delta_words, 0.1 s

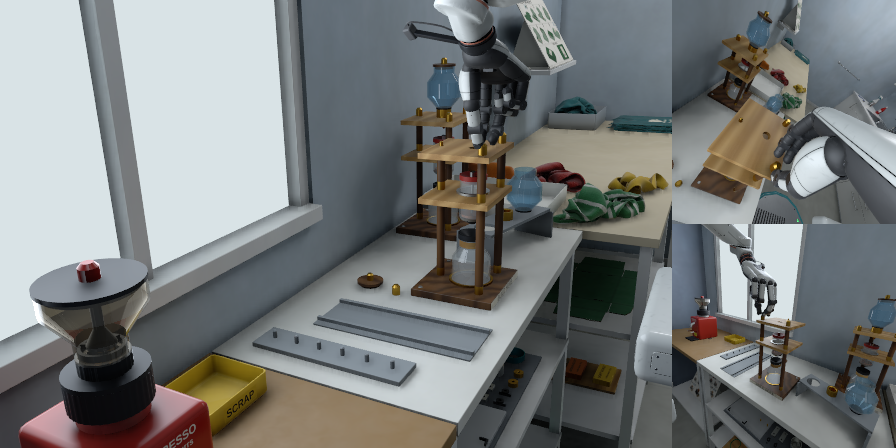R 277 236 1233, 0 100 0, 60 0 80, 21, tips 21 45 177, 34 88 178, 9 88 178, -14 57 90, -31 56 80. Base. Camera 593, -1 31 95, 100 5 0

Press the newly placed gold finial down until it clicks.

R right 1 down 1 close 11t500506500i500495500m500496500r500500504l501499505
